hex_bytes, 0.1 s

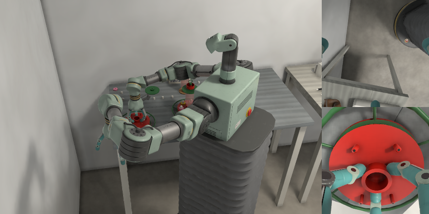R -166 1296 1580, 0 100 0, 13 0 -99, 37, tips 0 -25 146, 24 14 146, -24 14 146. L -208 1035 1061, 0 100 0, 59 0 81, 142, tips 0 82 147, 71 -41 147, -71 -41 147. Base. Camera 1352, -1 61 79, 100 2 0

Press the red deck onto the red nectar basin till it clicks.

800800800800800800D74800800800800800800800800800800800800800800800000800800800800800800800800800800800800
